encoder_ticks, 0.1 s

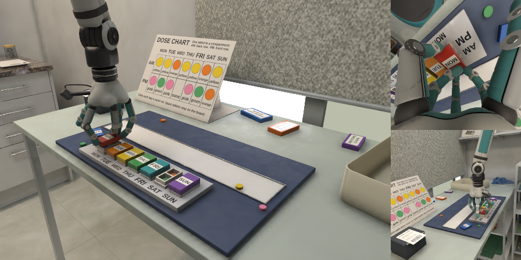R joints -28 47 116 -1 16 22, 455 207 67, 1 0 -100, 99 11 1, 49, tips 0 -52 146, 112 -37 130, 12 18 146, -13 18 146, 6 2 134. Torso joints 896. Base. Camera 151 -470 383, 61 69 -40, 75 -66 -1
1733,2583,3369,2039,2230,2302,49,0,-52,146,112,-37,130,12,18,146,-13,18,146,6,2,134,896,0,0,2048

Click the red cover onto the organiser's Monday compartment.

1734,2587,3366,2039,2229,2302,34,0,-43,145,111,-36,129,10,12,143,-11,13,143,7,2,134,896,0,0,2048
